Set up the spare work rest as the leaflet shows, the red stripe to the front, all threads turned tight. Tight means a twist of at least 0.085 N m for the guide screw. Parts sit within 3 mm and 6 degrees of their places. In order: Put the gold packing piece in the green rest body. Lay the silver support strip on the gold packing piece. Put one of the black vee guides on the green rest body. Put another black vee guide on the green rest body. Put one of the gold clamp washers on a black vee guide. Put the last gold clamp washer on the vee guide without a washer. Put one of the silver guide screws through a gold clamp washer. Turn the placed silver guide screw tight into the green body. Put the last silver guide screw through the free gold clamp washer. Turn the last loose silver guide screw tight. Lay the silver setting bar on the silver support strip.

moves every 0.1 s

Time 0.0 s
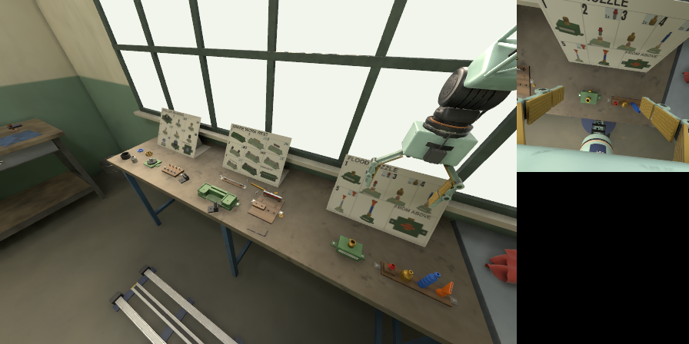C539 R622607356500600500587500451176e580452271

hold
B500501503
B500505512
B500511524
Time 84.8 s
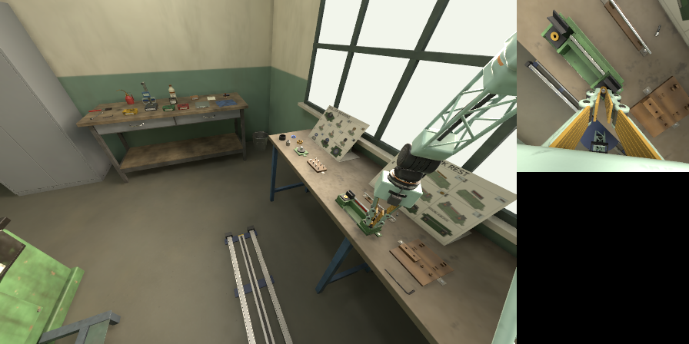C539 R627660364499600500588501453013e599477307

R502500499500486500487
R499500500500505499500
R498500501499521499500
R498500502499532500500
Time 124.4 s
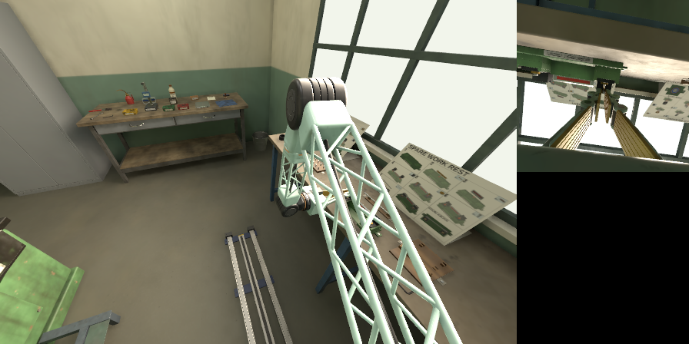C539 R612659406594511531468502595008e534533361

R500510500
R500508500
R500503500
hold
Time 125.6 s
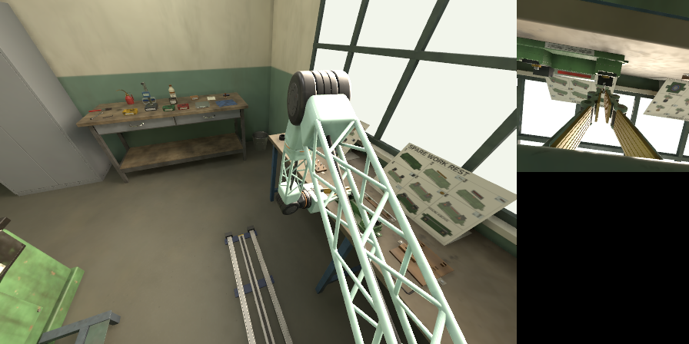C539 R612655406594511531468502595008e534529359

hold
hold
R501504500
R501508501
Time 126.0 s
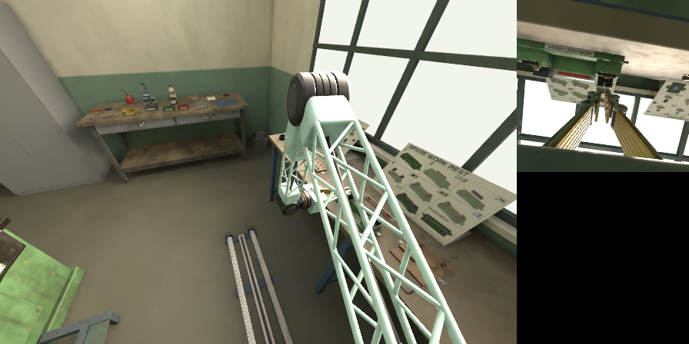C539 R612656406594511531468502595008e534530359

R501509501
R500507500
hold
R500501500
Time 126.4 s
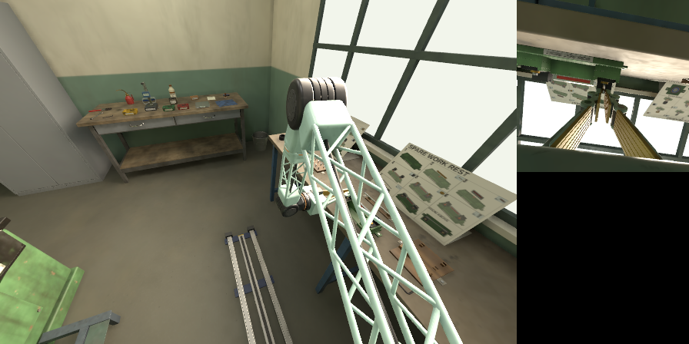C539 R612658406594511531468502595008e534533361

hold
hold
hold
R499501500
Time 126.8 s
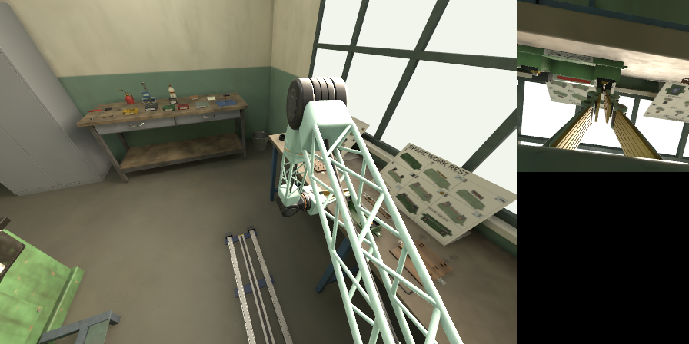C539 R612659406594511531468502595008e534533361

R499502500
R499506500
R500509500
R500507500
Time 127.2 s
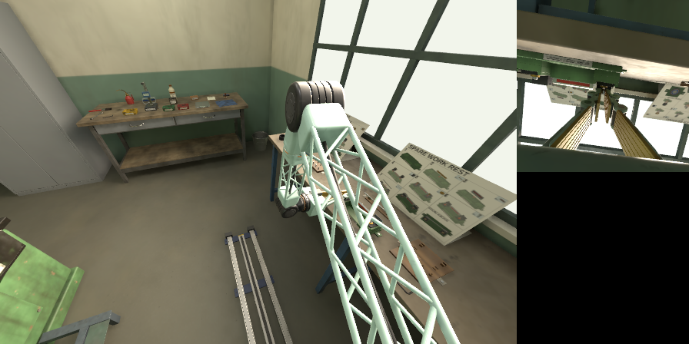C539 R612661406594510531469502595008e534535362

hold
hold
R500495500
R500488500
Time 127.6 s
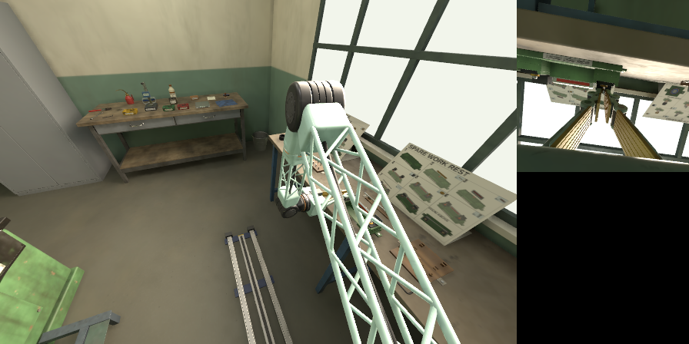C539 R612660406594510531468502595008e534535361

R500484500
R500486500
R500492500500501500500
hold
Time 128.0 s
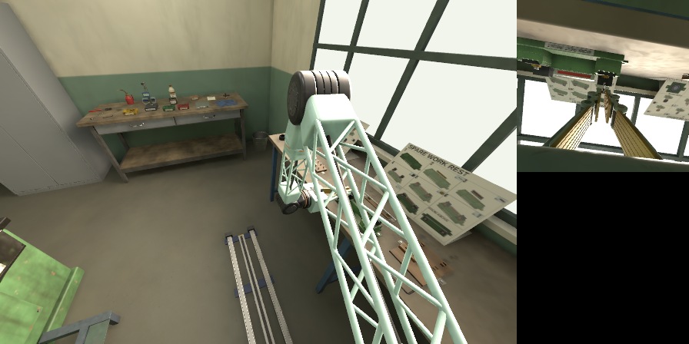C539 R612655406594512531469502595008e534529359

hold
hold
hold
R502504500
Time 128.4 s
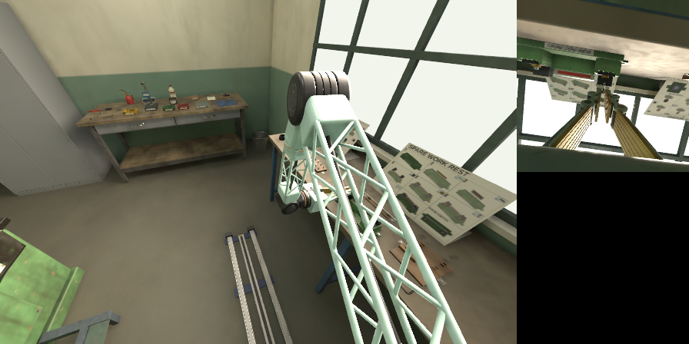C539 R612655406595511531469502595008e534530359

R503508500
R502509500
R500507500
R500504500500499500500
